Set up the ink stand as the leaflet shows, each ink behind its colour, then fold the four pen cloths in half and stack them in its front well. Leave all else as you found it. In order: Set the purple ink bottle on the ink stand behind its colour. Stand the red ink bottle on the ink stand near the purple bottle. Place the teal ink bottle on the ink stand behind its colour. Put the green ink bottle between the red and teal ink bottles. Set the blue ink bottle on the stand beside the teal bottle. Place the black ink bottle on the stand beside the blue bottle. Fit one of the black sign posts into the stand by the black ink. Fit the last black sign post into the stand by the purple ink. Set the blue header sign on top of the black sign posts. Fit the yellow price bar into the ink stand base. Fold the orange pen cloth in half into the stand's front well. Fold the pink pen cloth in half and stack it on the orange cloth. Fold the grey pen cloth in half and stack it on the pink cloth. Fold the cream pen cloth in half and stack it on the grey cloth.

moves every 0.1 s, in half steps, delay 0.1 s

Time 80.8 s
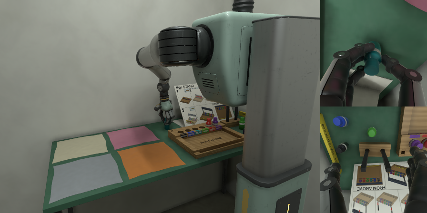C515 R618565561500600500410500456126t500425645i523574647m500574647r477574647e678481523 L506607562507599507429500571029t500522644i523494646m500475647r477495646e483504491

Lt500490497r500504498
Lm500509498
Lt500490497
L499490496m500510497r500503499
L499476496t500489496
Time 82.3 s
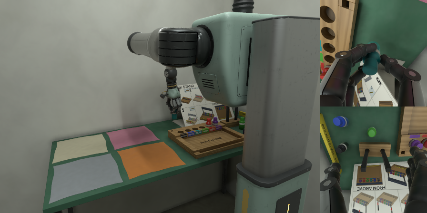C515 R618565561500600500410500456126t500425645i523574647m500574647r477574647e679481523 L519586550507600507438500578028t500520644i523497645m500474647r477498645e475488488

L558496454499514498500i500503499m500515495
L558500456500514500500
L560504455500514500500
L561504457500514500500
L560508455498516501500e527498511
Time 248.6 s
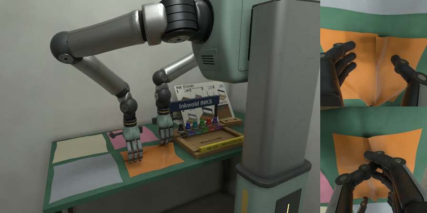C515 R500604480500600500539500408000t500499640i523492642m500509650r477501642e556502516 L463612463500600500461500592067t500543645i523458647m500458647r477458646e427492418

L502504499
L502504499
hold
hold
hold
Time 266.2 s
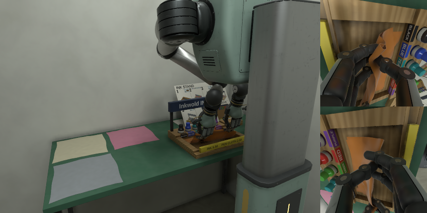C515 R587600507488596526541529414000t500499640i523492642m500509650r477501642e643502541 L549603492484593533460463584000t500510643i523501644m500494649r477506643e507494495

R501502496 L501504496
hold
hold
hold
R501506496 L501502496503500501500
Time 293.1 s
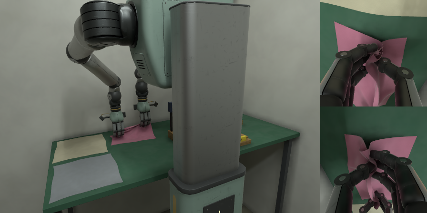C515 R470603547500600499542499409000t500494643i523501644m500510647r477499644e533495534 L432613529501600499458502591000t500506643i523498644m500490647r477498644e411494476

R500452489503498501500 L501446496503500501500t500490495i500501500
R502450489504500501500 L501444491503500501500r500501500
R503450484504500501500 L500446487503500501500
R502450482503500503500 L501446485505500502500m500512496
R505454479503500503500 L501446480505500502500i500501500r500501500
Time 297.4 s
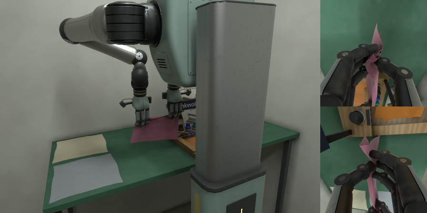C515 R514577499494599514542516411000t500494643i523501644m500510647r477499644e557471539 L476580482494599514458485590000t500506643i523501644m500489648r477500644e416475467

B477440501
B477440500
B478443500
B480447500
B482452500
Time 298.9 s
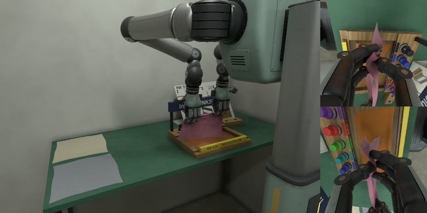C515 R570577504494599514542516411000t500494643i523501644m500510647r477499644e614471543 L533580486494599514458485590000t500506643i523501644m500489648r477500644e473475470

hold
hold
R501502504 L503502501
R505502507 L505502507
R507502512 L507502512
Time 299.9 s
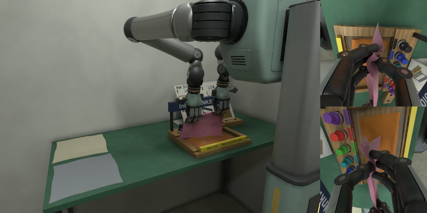C515 R572577510493599515542517411000t500494643i523501644m500510647r477499644e620471545 L535581491494599515458484589000t500506643i523501644m500489648r477500644e475475473

R509502526 L510504522
R510504528503500501500 L510504522503500501500
R509504526 L510504522
R509502526 L510504522
R509502526 L510504522
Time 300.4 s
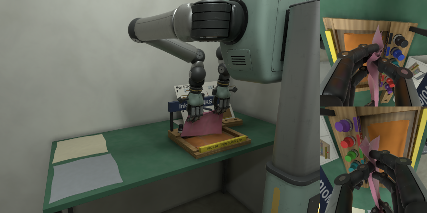C515 R575578518492598516542518411000t500494643i523501644m500510647r477499644e628470547 L537582497493598516459482589000t500506643i523501644m500489648r477500644e479476477

R510504528503500501500 L510504522503498501500
R508506527 L510504522
R507508525503500501500t500509496i500499500 L509506520
R506514521503500503500 L507510519503500501500
R505520519505500502500m500488496 L506512517
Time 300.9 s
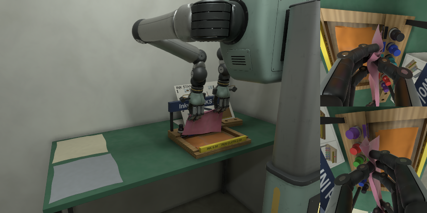C515 R577579526492598518542519411000t500494643i523501644m500510647r477499644e635471548 L540582504492598517458481589000t500506643i523501644m500489648r477500644e483477480

R504524518507500502500t500510495 L505516515505500502500
R505524513505500502500r500498499e503510501 L505520513
R505524502506500504500 L504522511505500502500
R507526491508500504500 L505524509505500502500
R508526482508500504500 L505524502505500502500
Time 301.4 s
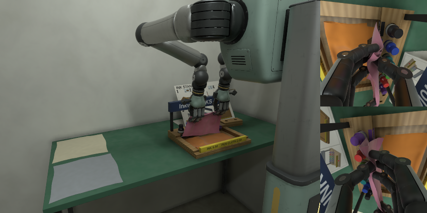C515 R578585530489597523541525412000t500494643i523501644m500510647r477499644e637474548 L541587509490597520458477588000t500506643i523501644m500489648r477500644e486480482

R508524480506500504500 L505524496507500502500
R509524478505500502500 L505524490507500502500
R511522477505500502500i500499500 L508524487507500502500m500513495e512510509
R511520477505500502500 L507522485506500504500e515512512
R511520477505500502500 L507520485506500504500e513518508
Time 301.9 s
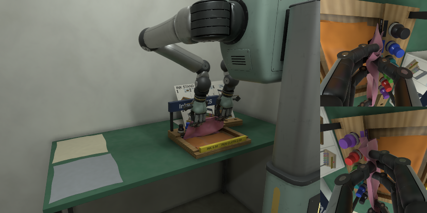C515 R580591525486595528541531414000t500495643i523500644m500510647r477498644e634481548 L543593508488596526459472587000t500505643i523501644m500489648r477500644e489485484

R511522477505500502500 L508520482505500502500e511516507
R509522478505500502500e495532498 L508520480507500502500
R509520478505500502500e505544496 L508520480508500504500
R511520477505500502500e501540496 L508518482506500504500
R511520477505500502500 L510518481505500502500
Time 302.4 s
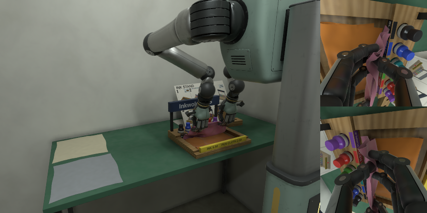C515 R583597520484593532540536416000t500495643i523500644m500510647r477498644e632490547 L544599504485594531460465585000t500505643i523501644m500489648r477500644e494490486

R510518475505500502500 L508518480507500502500
R510518475505500502500 L507518478508500504500
R511518477507500502500 L510516480508500504500
R512516479505500502500 L509514484506500504500
R508512482505500502500 L505512485505500502500
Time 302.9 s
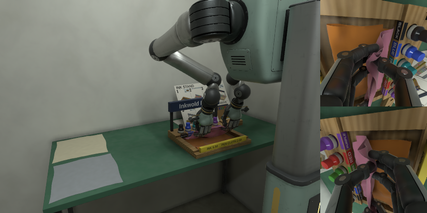C515 R586602514482591537539541418000t500495643i523500644m500510648r477498644e627498545 L547603499482591537461459582000t500505643i523501644m500489648r477500644e500496488

R506510487 L505510490
R503506490503500501500 L504508492503500501500
L502504495
hold
hold
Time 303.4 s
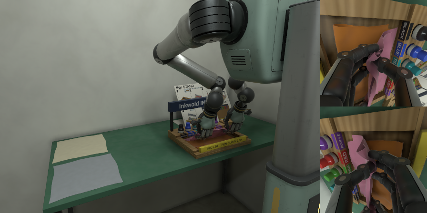C515 R587603511481590539539544419000t500495643i523500644m500510648r477498644e624502543 L548605497481590540462456581000t500505643i523501644m500489648r477500644e504500489

hold
hold
hold
R499502498 L497502499
hold
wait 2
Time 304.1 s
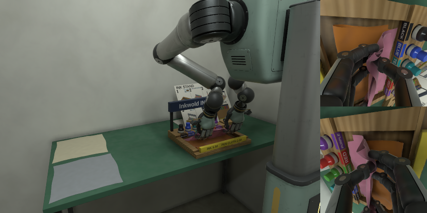C515 R587604511481590539539544419000t500495643i523500644m500510648r477498644e624502543 L548605497481590540461456581000t500505643i523501644m500489648r477500644e503500489

R502504495503502501500 L501502496
R503504490504502501500 L502502493503500501500
R499502498500500500500 L499502498500500500500
hold
R501500502
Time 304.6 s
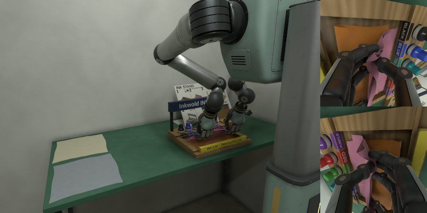C515 R587604510481589540538545419000t500495643i523500644m500510648r477498644e622504542 L548605496481590540462456581000t500505643i523501644m500489648r477500644e503500489

hold
L501500497
hold
R501502497t500506497i500503501m500491497r500503501 L501502497t500494496i500497500m500509496r500498500
Rt500493500i500514502m500502498r500514502 L501502497503500501500t500507500i500486502m500498498r500487502
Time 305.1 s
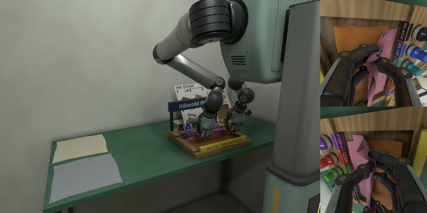C515 R587604511481590540538544419000t500495643i523500644m500510648r477498644e623503543 L548605496481590540462456581000t500505643i523501644m500489648r477500644e503500489

R501502496503500501500t500480502i500523503m500514499r500526503 L502502495505500502500t500520502i500476503m500486499r500476503
R501502497500500500500t500476502i500520502m500518499r500522502 L501502497500500500500t500524502i500479502m500483499r500479502
Rt500479502i500518501r500519501 Lt500521502i500481501m500484500r500482501
Rt500488501 L498500501t500512501r500490500
hold
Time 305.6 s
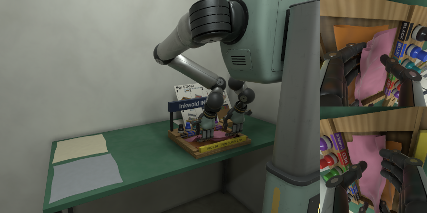C515 R587604510481590540538544419031t500476645i523521647m500525647r477522646e623503543 L548605496481590540462455581031t500524645i523478646m500475646r477478646e504500489

Rm500501500 Lm500499500
hold
hold
R500500500 L501502497
R499500498497500499500 L501502496497500499500
R501500497495500498500 L502504493495500498500
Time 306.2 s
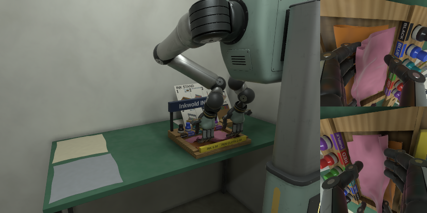C515 R587604510481590540538544419040t500470645i523528647m500528647r477528646e623503543 L548605496481590540462456581040t500530645i523472646m500472646r477472646e504500489

R502498499492500496500 L502504493494500496500
R501498497492500494500 L501504491492500494500
R503498497490500495500 L502504489490500495500
R503498497490500495500 L506502481490502495500
R501496497490500495500 L510498473487500494500
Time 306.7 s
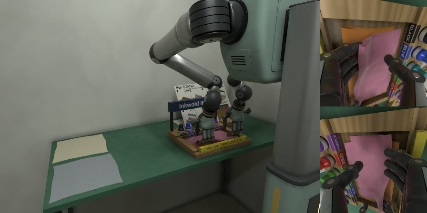C515 R588603510485593532539536415040t500470645i523528647m500528647r477528646e628500544 L548606494485593533460464584040t500530645i523472646m500472646r477472646e499499487

R501494497487500494500 L509494471487500494500
R502492495487500494500 L508490474490500495500
R501490496490500495500 L507486478490500495500
R500488494490498495500 L508484480487500494500
R500488494489498493500 L502482482487500494500
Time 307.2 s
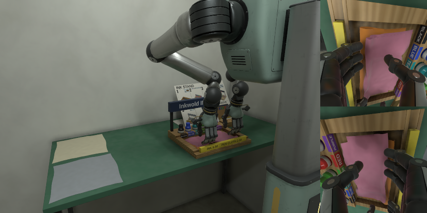C515 R588601509490597522541524412040t500470645i523528647m500528647r477528646e632495546 L551603487490597522459476588040t500530645i523472646m500472646r477472646e496497486

R498488494487500494500 L498480484490500495500
R495486498488500496500 L497478486490500495500
R491482499490500495500 L495476491488500496500
R489480498490500495500 L492478494490500495500
R487482498492500494500 L490482495490500495500
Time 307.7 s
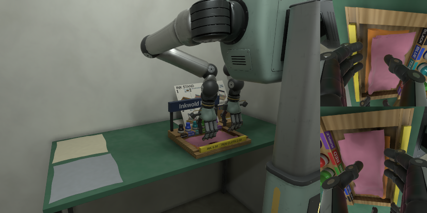C515 R587596508495599511543512410040t500470645i523528647m500528647r477528646e635491547 L550597484495599511458487590040t500530645i523472646m500472646r477472646e490492483

R489488500494500496500 L493486498492500496500
R494492500 L496490499
R497496499498500501500 L499494498497500499500
hold
hold
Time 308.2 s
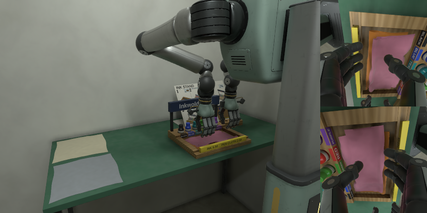C515 R585593508497600507543508410040t500470645i523528647m500528647r477528646e634488548 L548593483497600506458493590040t500530645i523472646m500472646r477472646e485488481

hold
hold
B500505500
B500513500
B500523500
B499531501
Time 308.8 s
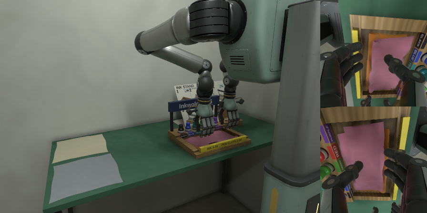C515 R582593507496600507543508410040t500470645i523528647m500528647r477528646e632488547 L546593482497600506457493590040t500530645i523472646m500472646r477472646e483488480

B499539501
B499546500
B500552500
B499556501
B499561501
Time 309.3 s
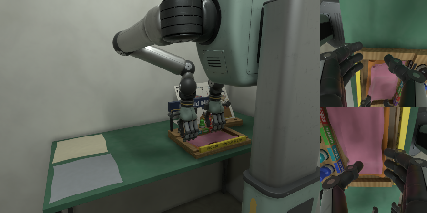C515 R559593496496600507543508410040t500470645i523528647m500528647r477528646e612488537 L523593471497600506457493590040t500530645i523472646m500472646r477472646e463488470

B499566500
B499567500
B499568501
B499568501
B499567501
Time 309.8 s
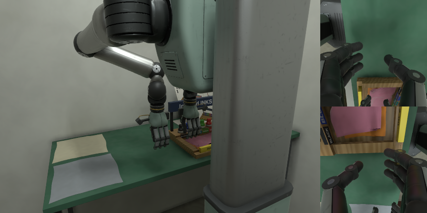C515 R526593479497600507543508410040t500470645i523528647m500528647r477528646e579488521 L490593454497600506457493590040t500530645i523472646m500472646r477472646e430488453

B499566501
B499562501
B499558500
B499552500
B500546501
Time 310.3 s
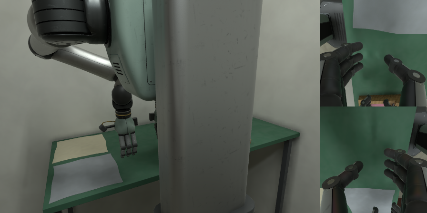C515 R495593464497600507543508410040t500470645i523528647m500528647r477528646e547488505 L459593439497600506457493590040t500530645i523472646m500472646r477472646e398488437

B500539501
B499531500
B499523500
B500515500
hold
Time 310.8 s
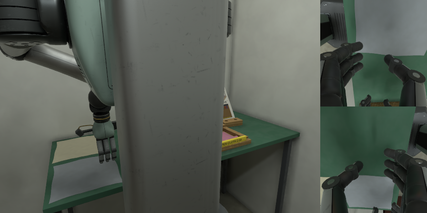C515 R478593456497600507544508410040t500470645i523528647m500528647r477528646e529488496 L442593431497600507457493590040t500530645i523472646m500472646r477472646e380488428

hold
hold
hold
hold
hold
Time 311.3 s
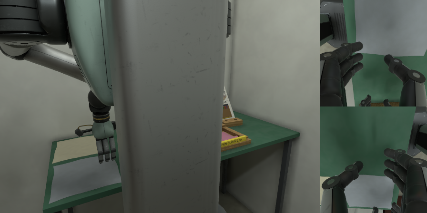C515 R479593456496600507543508410040t500470645i523528647m500528647r477528646e528488496 L443593431497600506457493590040t500530645i523472646m500472646r477472646e379488428

hold
hold
R492504496t500499500i500501500m500501500r500501500 L491504499t500502500i500499500m500499500r500498500
R479508495t500495500i500505500m500504500r500505500 L478508497t500505500i500495500m500495500r500495500
R463512492497500499500t500492500i500508500m500508500r500508500 L463512496497500499500t500509500i500492500m500492500r500491500
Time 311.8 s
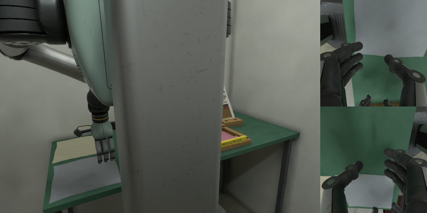C515 R477594456496600507543508410041t500470645i523528647m500528647r477528646e527488495 L441594431497600506457493590041t500530645i523471646m500472646r477472646e378488427

R452514490495500498500t500489500i500511500m500511500r500511500 L449516495t500511500i500489500m500489500r500489500
R443518489495502498500t500488500i500512500m500512500r500512500 L439518496495500498500t500512500i500488500m500488500r500488500
R438520486497502497500t500488500i500512500m500512500r500512500 L433520496495502498500t500512500i500489500m500489500r500489500
R436520487497500497500 L430520495495502498500m500492500
R436522487496500499500 L430520495
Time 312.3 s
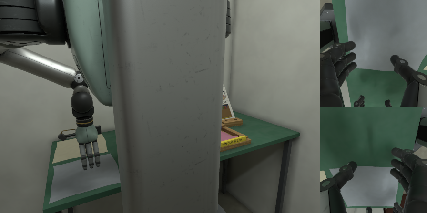C515 R462598453499600503543503410069t500457645i523543647m500543647r477543647e514492492 L425598430499600502457497590069t500544645i523457646m500457646r477457647e366488415

R436522487496502499500 L431520497496500499500e463490451
R436524487496502499500 L433522496496500499500
R440530487497500499500 L436530500497500499500e467514444
R443536491 L439538496497500499500e472526444
R454534491 L450536497
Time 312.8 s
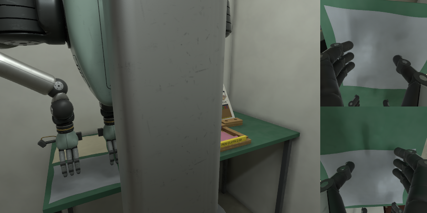C515 R444605450501600499542498409075t500453645i523546647m500546647r477546646e499498485 L406605430500600499458501591075t500547645i523455646m500454646r477455646e355489400

R468532493 L463532498
R482524496 L478524499
R487518498 L485516499
R493510498 L493508498
hold
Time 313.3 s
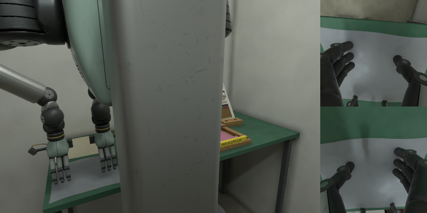C515 R437612448501600499542499409075t500453645i523546647m500546647r477546646e492503480 L397612429501600498458502591075t500548645i523455646m500454646r477454646e353492394

hold
hold
hold
hold
R504500499 L504502501
hold
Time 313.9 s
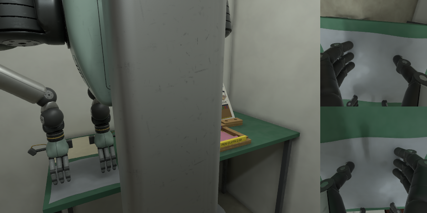C515 R437612448501600499542499409075t500453645i523546647m500546647r477546646e492503479 L397612429501600498458502591075t500548645i523455646m500454646r477454646e353492394

R504500501 L504500501
hold
hold
R501504497 L502502499
R502510499 L502510499
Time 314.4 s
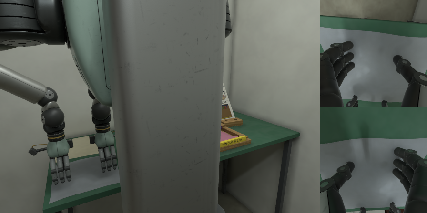C515 R437611449501600499542499409075t500453645i523546647m500546647r477546646e492503480 L398612429500600498458502591075t500548645i523455646m500454646r477454646e353493394

R501516502 L502516499
R501516502 L501518502
R500516500 L501516502
R502512499 L502512499
R502508499 L502508499
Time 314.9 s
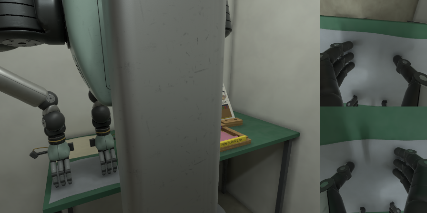C515 R437615449501600499542499409075t500453645i523546647m500546647r477546646e492505479 L398615430501600498458502591075t500548645i523455646m500454646r477454646e354495395

R502506499 L502506499
R502506499 L502506499
R504508499t500499500 L501506497
hold
R502506499
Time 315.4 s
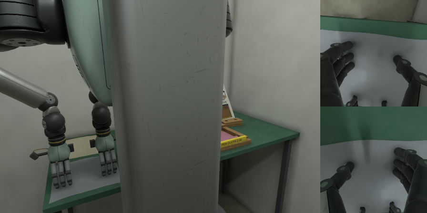C515 R437616449500600500542499409075t500453645i523545647m500546647r477546646e492506478 L398616430500600499458501591076t500548645i523455646m500454646r477455646e354495395

Rt500499500
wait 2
Rt500502500i500497500m500497500r500497500 Lt500497500i500504500m500503500r500503500
Rt500506500i500493500m500493500r500493500 Lt500493500i500507500m500507500r500507500
Rt500510500i500490500m500490500r500490500 Lt500490500i500510500m500510500r500510500
Rt500512500i500488500m500488500r500488500 Lt500488500i500512500m500512500r500512500
Rt500507500i500488500m500488500r500488500 Lt500501500i500512500m500512500r500512500
Rt500498500i500488500m500488500r500488500 Lt500502500i500512500m500512500r500512500
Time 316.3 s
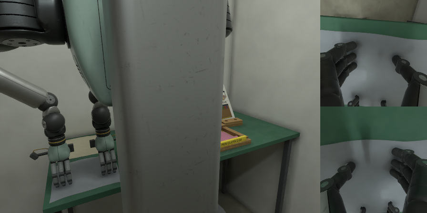C515 R437616449501600499542499409066t500456645i523540647m500539647r477538646e491506478 L398616430500600499458501591066t500544645i523463646m500461646r477461646e354495395

R504504499i500488500m500488500r500489500 Li500511500m500512500r500512500
Ri500488500m500489500r500495500 L500504500i500504500m500512500r500511500
Ri500495500m500495500r500495500 Li500504500m500501500r500505500
R501506504i500494500m500494500 Lm500498500r500505500
Rt500502500i500498499m500499499r500499500 Lt500496500m500502500r500500499
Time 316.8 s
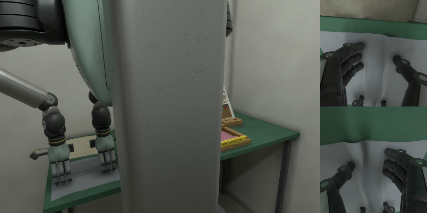C515 R437616448501600499542499409054t500455645i523528647m500527647r477525647e491506478 L398616429501600498458502591059t500547645i523475646m500470647r477474647e354495395

Rt500506500i500496499m500497499r500499500 Lt500493500i500502500m500505499r500502499
Rt500509499i500494498m500495498r500497499 L500506500t500491499i500503499m500506499r500504499
Rt500509499m500495499 Lt500491500m500507499
Rt500509499i500495499r500495499 Lt500491499i500503499m500506499r500504499
Rt500508500m500496500r500496500 L501504497i500503500m500505500r500505500
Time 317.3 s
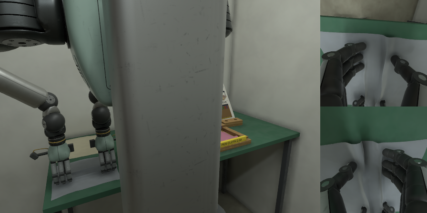C515 R437616449500600499542499409047t500459645i523524646m500523646r477523646e492506478 L398616430501600499458501591051t500542645i523478646m500473646r477475646e354495395

Rt500507500i500496500m500496500r500496500 Lt500492499i500504500r500506499
Rt500507500m500496500r500496500 Lt500493500i500504500m500504500r500505500
Rt500507499i500496500m500496500r500496500 Lt500493500i500504500m500505500r500505500
R503506497497500499500t500507499m500496500r500496500 L501506497t500494500i500504500r500505500
Rt500507499i500497500 Lt500494499i500504500m500505499r500504500
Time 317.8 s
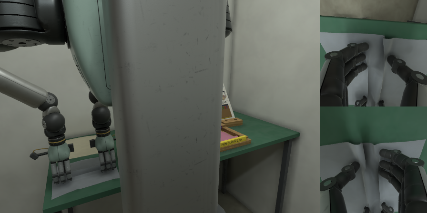C515 R436616449500600500542500409037t500464645i523519645m500518645r477517646e492506479 L398616430501600499458501591039t500535644i523483645m500478646r477481645e354495395

Rt500507499i500497500m500497500r500497500 Lt500494499i500504500m500505499r500504500
Rt500507499i500497500m500497500 L501504497t500494499m500506499
Rr500497499 Lt500494500i500503500r500503500
R505506496t500507499i500498500m500497500 Lt500494500m500504500r500503500
Ri500498500r500497500 L501506497t500495500i500503500m500504500
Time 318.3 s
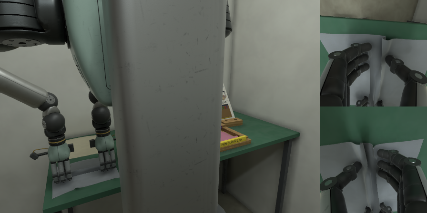C515 R436616449500600499542499409028t500469644i523515645m500514645r477514646e492506478 L398616430500600499458501591030t500531644i523488645m500483645r477486646e354496395

Ri500498500m500497500r500498500 Lm500504500r500503500
Rt500505500i500498500r500498500 L501504497t500497500r500502500
Rt500503500r500499500 Lt500499500m500502501
Rt500501501i500500501
Rt500500501m500500501r500500501 L503506497i500500501
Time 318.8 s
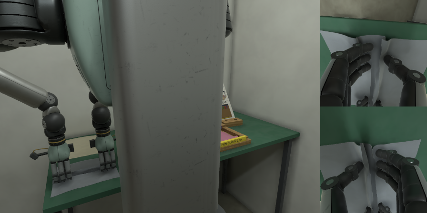C515 R436616449500600499542499409023t500472644i523512645m500512645r477511645e492506478 L397616430500600499458501591024t500528644i523491645m500487646r477489646e354496395

Rt500499501 Lt500501501r500500501
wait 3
Rt500502500i500499500m500498500r500499500 Lt500497500i500501500m500501500r500501500
Rt500507499i500496499m500496499r500496499 L501504497t500492498i500504499m500504499r500504499
R504504499t500513497i500493498m500493498r500493498 Lt500487497i500507498m500507498r500507498
Rt500514497 Lt500486496i500507497m500507498r500507497
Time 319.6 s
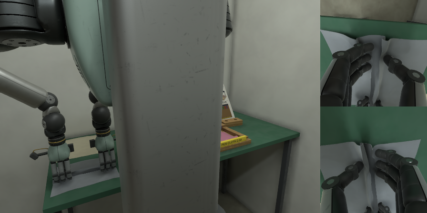C515 R436616449500600499542499409021t500472644i523511646m500511646r477509646e492506478 L398616430500600499458501591020t500526644i523493646m500489646r477491646e354496395

R504504499t500512497i500494499m500493498r500494498 Lt500488497i500506498m500506498r500507498
Rt500508498i500495499m500494499r500495499 L502502499t500492498i500505499m500505499r500506499
R502504499t500506498i500495499m500494499r500495499 L502502499t500494499i500504500m500505500
Rt500506498i500496499r500495499 L502504499t500495499i500504499m500505499r500504499
Rt500505499i500496500m500493499 Lt500496499i500504499m500505499r500505499
